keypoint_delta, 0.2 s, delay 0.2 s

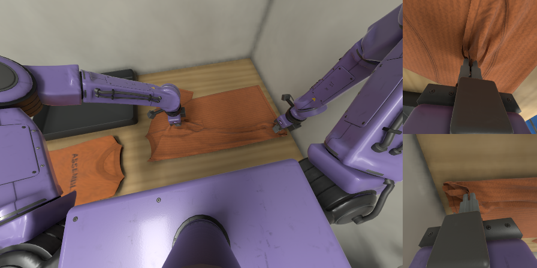R 362 578 283, 0 100 5, -94 1 -35, 4. L -116 581 318, -2 100 7, 13 7 -99, 8. Base. Head -12 66. Camera 1425, 0 91 41, 100 0 0

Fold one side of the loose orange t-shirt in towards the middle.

R501483485492499508502499507 L502477482497500519498498510 B500500500 E500500
